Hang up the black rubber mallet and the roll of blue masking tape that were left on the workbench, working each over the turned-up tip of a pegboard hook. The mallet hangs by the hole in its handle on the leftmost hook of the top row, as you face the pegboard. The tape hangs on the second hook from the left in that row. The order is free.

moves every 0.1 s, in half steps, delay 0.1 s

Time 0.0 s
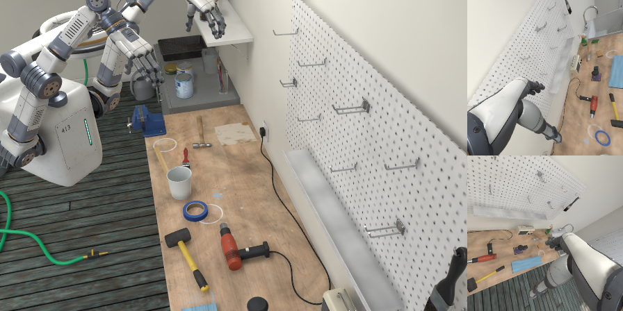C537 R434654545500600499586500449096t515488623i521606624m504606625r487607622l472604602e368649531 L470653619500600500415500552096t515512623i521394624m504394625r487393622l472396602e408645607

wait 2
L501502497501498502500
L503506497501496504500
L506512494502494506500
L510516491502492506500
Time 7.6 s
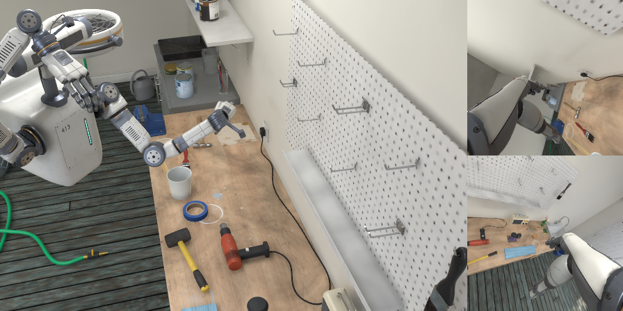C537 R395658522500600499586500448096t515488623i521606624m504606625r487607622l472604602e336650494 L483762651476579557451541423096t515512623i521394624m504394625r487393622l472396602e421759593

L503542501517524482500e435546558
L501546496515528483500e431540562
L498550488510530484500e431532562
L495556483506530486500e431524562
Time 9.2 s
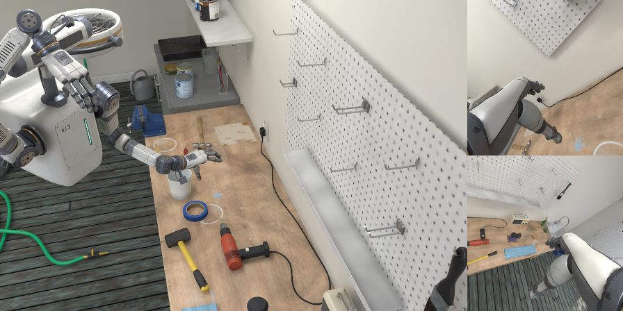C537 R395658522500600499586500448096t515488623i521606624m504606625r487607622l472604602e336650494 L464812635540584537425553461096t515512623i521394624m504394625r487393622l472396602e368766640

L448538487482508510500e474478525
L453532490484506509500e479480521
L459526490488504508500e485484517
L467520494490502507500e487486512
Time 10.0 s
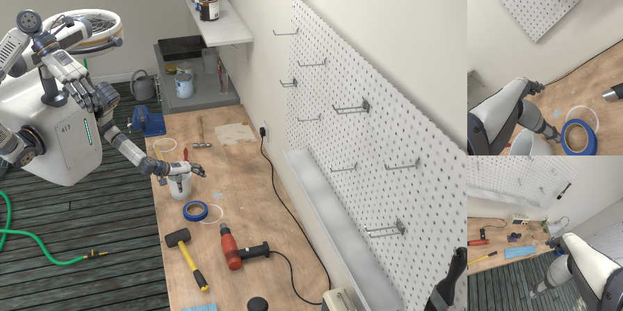C537 R395658522500600499586500448096t515488623i521606624m504606625r487607622l472604602e336650494 L447824630534593517417538458096t515512623i521394624m504394625r487393622l472396602e360759647

hold
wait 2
L497518499496498508500t500497501i500502501m500501500r500504500l500502501
L492538496493498517500t500488503i500506502m500504500r500506500l500504502
L489556493489500524500t500495501i500504501m500505500l500503502
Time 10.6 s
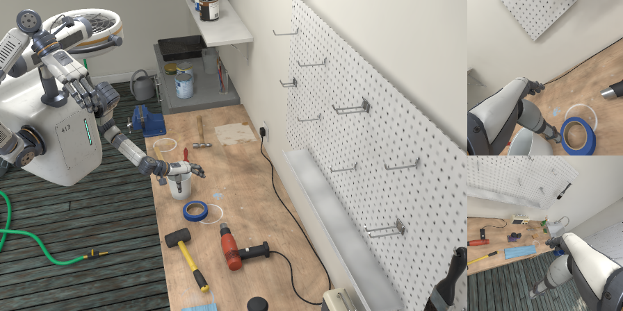C537 R395658522500600499586500448096t515488623i521606624m504606625r487607622l472604602e336650494 L446825630531594516417535457096t515512623i521395624m504394625r487394622l472396603e360759647

L485568492486500528500t500492500i500511500m500510500r500509500l500506503
L486574494486500530500t500499499m500511500r500505500e537510503
L486576494486500530500t500492500i500508499m500512500r500510500l500507503e540510502
L490578495488500523500i500501500m500501500r500505500l500505502e536516489
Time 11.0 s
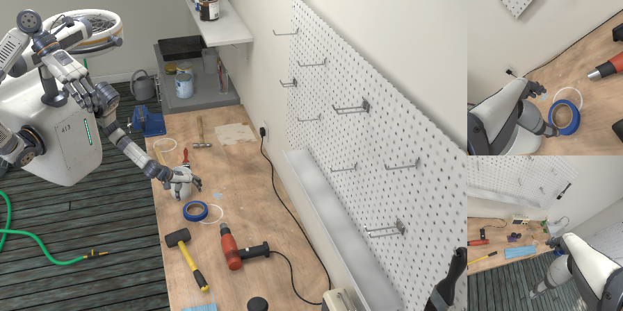C537 R395658521500600499586500448096t515488623i521606624m504606625r487607622l472604602e336650494 L443840628512599506412514455081t515502625i521407626m504404625r488404622l472403606e366761647

L492578496492500515500t500487501i500504501m500502500r500507500l501506502e530520476
L495566497t500497500i500504500m500505500r500504500l501507502e523520472
L498550501t500498499i500502499m500505500r500505500
L500528500t500500499i500501499m500505500r500504500
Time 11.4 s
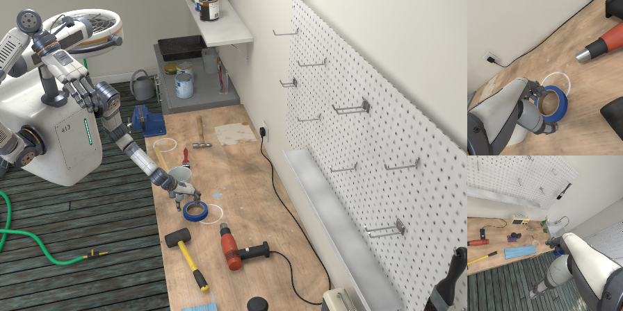C537 R396658522500600499586500448096t515488623i521606624m504606625r487607622l472604602e336650494 L441856626500600500411500455067t515492625i521412626m504410625r488411622l473410609e373765643

Lt500498500i500503500m500503500
Lt500488500i500507500m500504500
Lt500498500i500503500m500501500
Lt500491499i500505500m500503500
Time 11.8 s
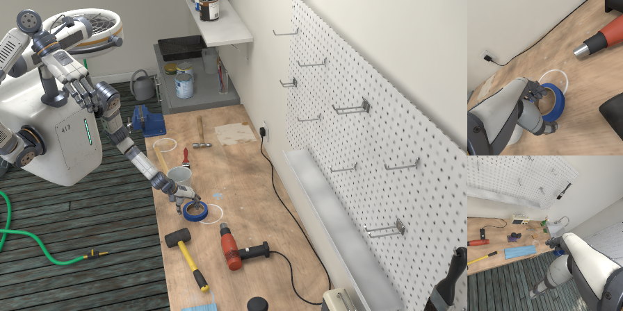C537 R395658522500600499586500448096t515488623i521606624m504606625r487607622l472604602e336650494 L441860626500600500411500455060t515490625i521415625m504415625r488415622l473413609e374767641

L500504500t500505500i500498500m500499500
L500508500
L499510498m500499500
L498510501i500499500
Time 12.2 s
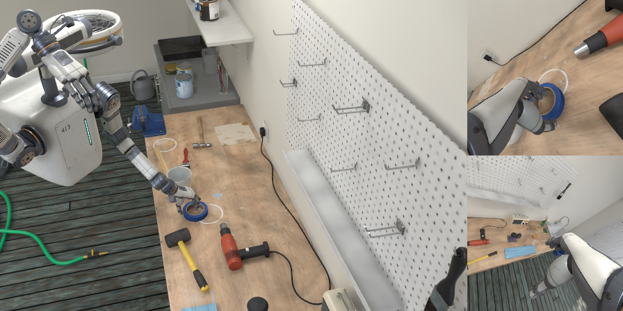C537 R395658522500600499586500448096t515488623i521606624m504606625r487607622l472604602e336650494 L441861626500600500411500455058t515488625i521416625m504416625r488415622l473413609e374767640

L500510500
L500510500
L500510500
L500510500
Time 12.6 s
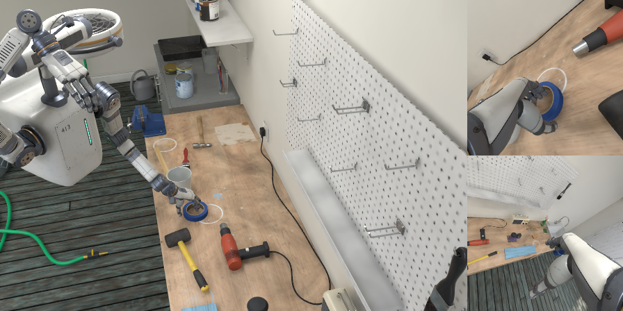C537 R395658522500600499586500448096t515488623i521606624m504606625r487607622l472604602e336650494 L441863626500600500411500455060t515491625i521415625m504416625r488415622l473413609e375768638

L500510500
L500510500
L500510500
L500510500
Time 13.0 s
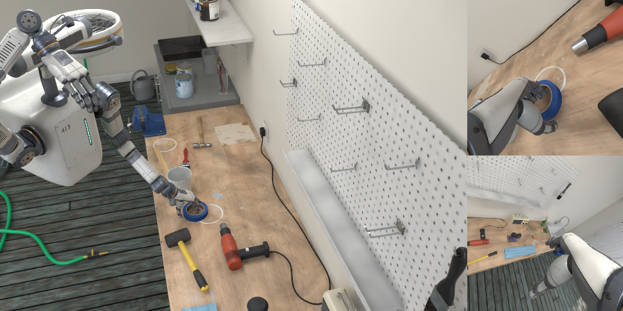C537 R395658522500600499586500448096t515488623i521606624m504606625r487607622l472604602e336650494 L440865626500600500411500455060t515491625i521415625m504416625r488415622l473413609e376769637

L500510500
L500510500
L500510500
L500510500
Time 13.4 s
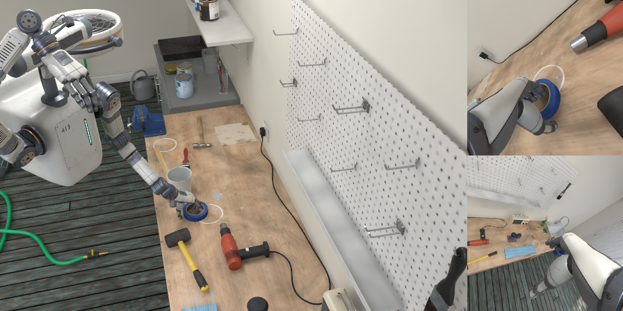C537 R395658522500600499586500448096t515488623i521606624m504606625r487607622l472604602e336650494 L441867626500600500411500455060t515491625i521415625m504416625r488415622l473413609e377769635

L500510500
L500510500
L500510500
L500510500
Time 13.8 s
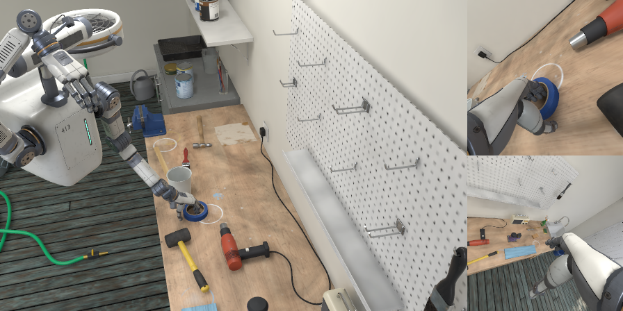C537 R395658522500600499586500448096t515488623i521606624m504606625r487607622l472604602e336650494 L441869626500600500411500455060t515491625i521415625m504416625r488415622l473413609e378770633

L498500501t500499500
L498498501m500499500
hold
hold
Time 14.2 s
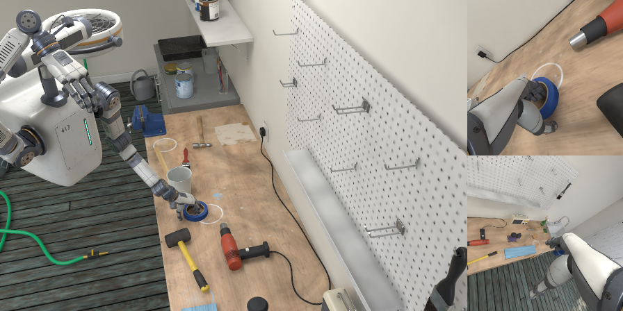C537 R395658522500600499586500448096t515488623i521606624m504606625r487607622l472604602e336650494 L441870626500600500411500455061t515491625i521415625m504416625r488415622l473413609e378770633

hold
hold
L495496497t500491500i500510500m500509500r500505500l500509500
L492492494t500495500i500503500m500501500r500506500l500506500
